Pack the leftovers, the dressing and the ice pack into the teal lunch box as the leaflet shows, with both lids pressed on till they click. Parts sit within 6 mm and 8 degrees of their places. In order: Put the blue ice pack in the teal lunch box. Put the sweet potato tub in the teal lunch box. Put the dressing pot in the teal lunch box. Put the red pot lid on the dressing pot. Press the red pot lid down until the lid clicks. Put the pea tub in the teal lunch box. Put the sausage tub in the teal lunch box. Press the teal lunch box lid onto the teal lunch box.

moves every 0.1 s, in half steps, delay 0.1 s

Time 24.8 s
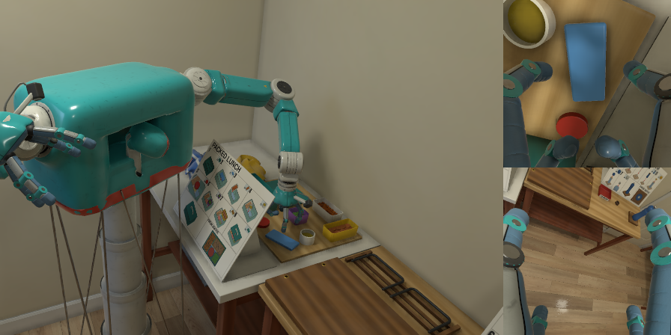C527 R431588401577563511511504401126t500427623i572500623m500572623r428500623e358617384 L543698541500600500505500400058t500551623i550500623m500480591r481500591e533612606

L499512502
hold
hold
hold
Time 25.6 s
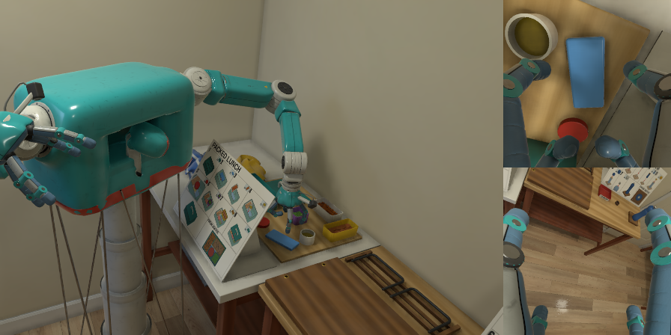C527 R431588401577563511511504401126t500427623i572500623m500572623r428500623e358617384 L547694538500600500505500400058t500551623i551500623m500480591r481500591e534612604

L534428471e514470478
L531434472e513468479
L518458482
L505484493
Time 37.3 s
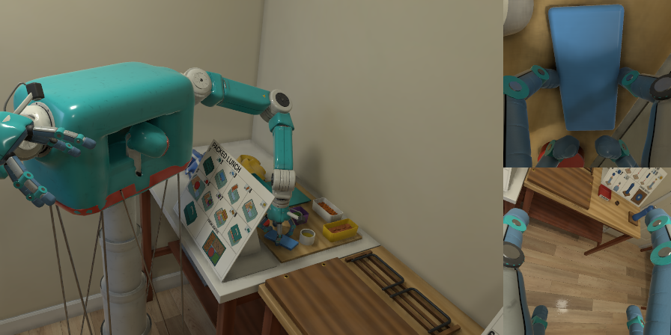C527 R431588401577563511511504401126t500427623i572500623m500572623r428500623e358617384 L540714544500600499509499400049t500543623i540500622m500480591r481500591e532621605

L500478500
L499456502
L496430514500502500500
L487414531500506500500
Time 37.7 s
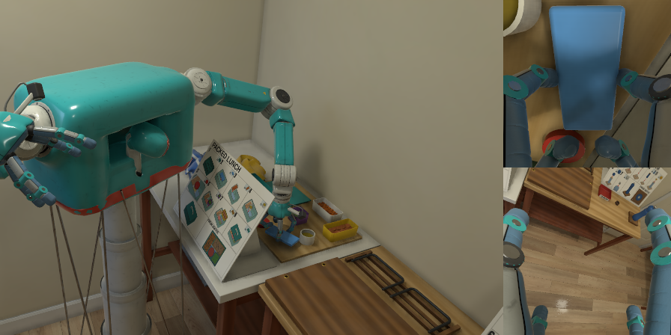C527 R432588401577563511511504401126t500427623i572500623m500572623r428500623e358617384 L540706545500600499509499400048t500542623i541500623m500480591r481500591e532616608

L478416564500514500500
L464434596502520501500
L458462612501522503500
L457484614499524502500
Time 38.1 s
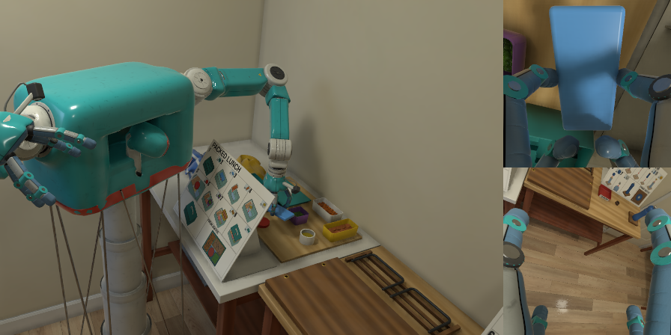C527 R431588401577563511511504401126t500427623i572500623m500572623r428500623e358617384 L535693560500600500498500400048t500542623i541500623m500480591r481500591e526603619

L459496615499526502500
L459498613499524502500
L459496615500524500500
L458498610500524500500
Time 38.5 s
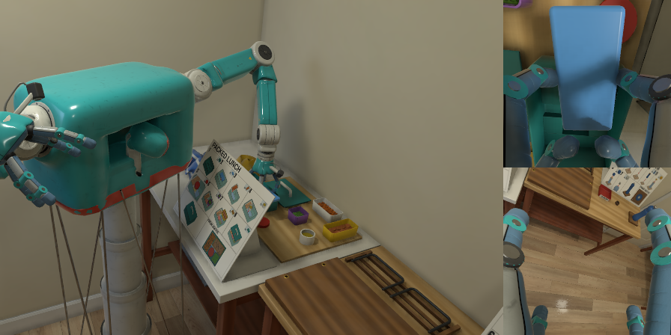C527 R431588401577563511511504401126t500427623i572500623m500572623r428500623e358617384 L526692585500600500479500402048t500542623i541500623m500480591r481500591e513587631

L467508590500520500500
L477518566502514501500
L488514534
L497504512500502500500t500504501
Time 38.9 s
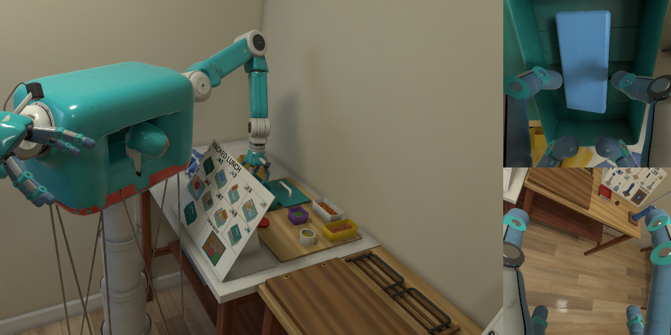C527 R431588401577563511511504401126t500427623i572500623m500572623r428500623e358617384 L520695602500600501466500406043t500537622i537500622m500480591r481500591e506577634

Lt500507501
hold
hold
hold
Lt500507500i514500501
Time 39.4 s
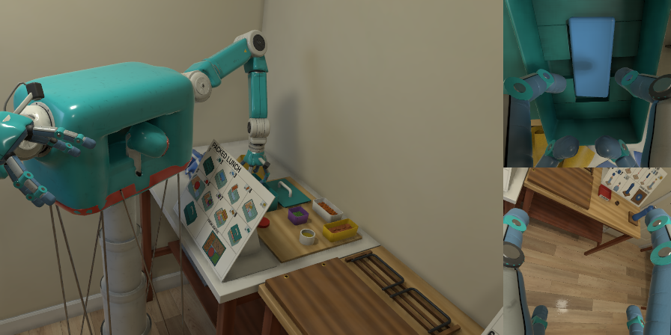C527 R431588401577563511511504401126t500427623i572500623m500572623r428500623e358617384 L520695603500600500466500406049t500543623i534500622m500480591r481500591e506577634

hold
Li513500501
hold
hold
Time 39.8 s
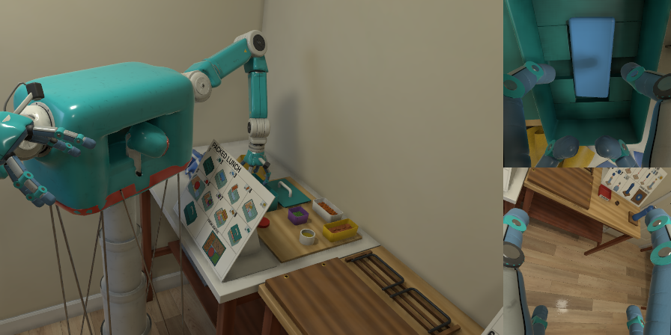C527 R431588401577563511511504401126t500427623i572500623m500572623r428500623e358617384 L520695603500600500466500406055t500549623i547500623m500480591r481500591e506577634

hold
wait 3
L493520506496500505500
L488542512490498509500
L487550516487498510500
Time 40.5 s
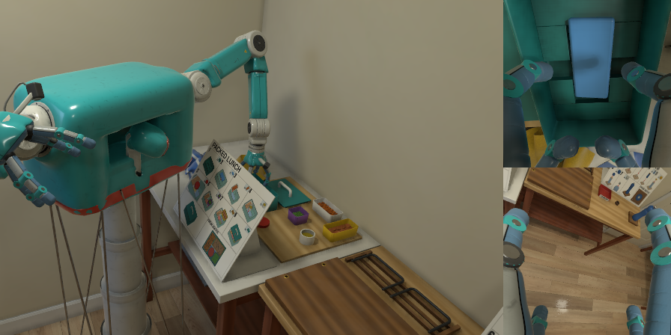C527 R431588401577563511511504401126t500427623i572500623m500572623r428500623e358617384 L519697603499600499466499406056t500549623i549500623m500480591r481500591e506578634

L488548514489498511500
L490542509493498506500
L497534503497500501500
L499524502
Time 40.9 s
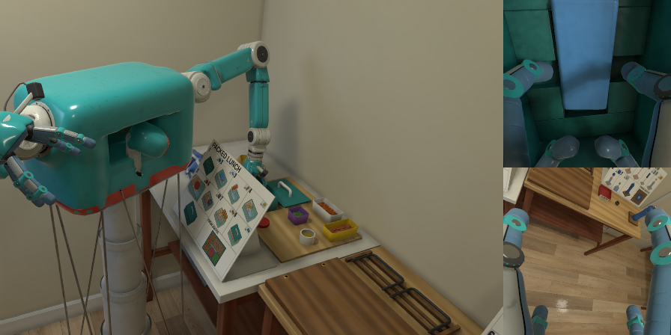C527 R431588401577563511511504401126t500427623i572500623m500572623r428500623e358617384 L517708606492599492468489406056t500549623i549500623m500480591r481500591e509587634

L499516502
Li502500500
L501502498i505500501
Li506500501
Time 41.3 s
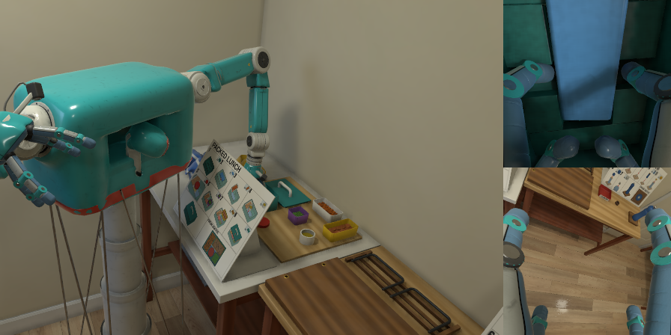C527 R431588401577563511511504401126t500427623i572500623m500572623r428500623e358617384 L517712606492599491467489406056t500549623i548500623m500480591r481500591e510590634

Li507500501
hold
Li503500499
Li500500498
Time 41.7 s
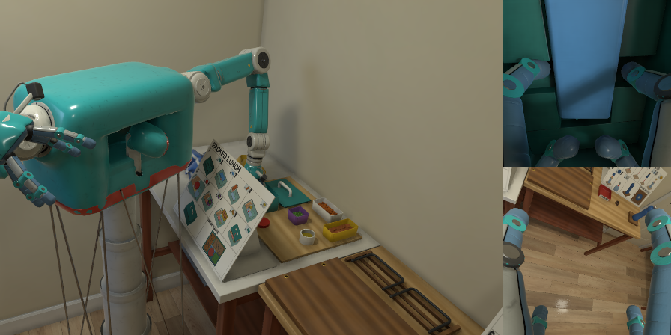C527 R431588401577563511511504401126t500427623i572500623m500572623r428500623e358617384 L517712606492599491467489406056t500549623i553500624m500480591r481500591e510591634

Li499500498
Lt500494500i491500499
Li486500500
Li489500501
hold
